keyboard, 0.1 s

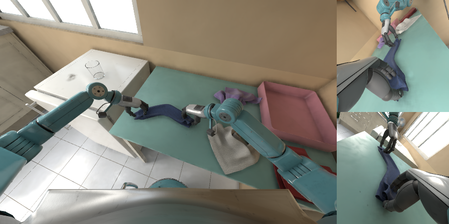R 106 495 299, -9 99 7, -73 -11 67, 38, tips 15 20 124, 21 74 125, 4 73 125. L -154 494 336, 12 99 3, -97 12 -23, 41, tips 15 -19 124, 21 -73 125, 4 -75 125. Base. Head 0 55. Camera 1334, 0 82 57, 100 0 0

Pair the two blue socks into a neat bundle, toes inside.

R> a1 f2 x8 thumb 0 1 0 index 0 -2 0 middle 0 -2 0 L> d1 x7 thumb 0 -2 0 index 0 2 0 middle 0 1 0
